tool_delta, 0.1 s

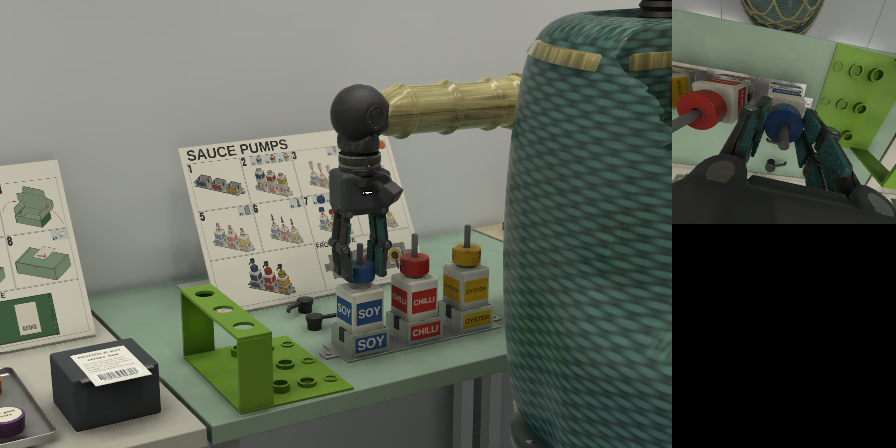R 32 519 1617, 0 100 0, -93 0 -38, 42. Camera 660, 0 27 96, 100 1 0

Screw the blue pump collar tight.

R499501501500499551496
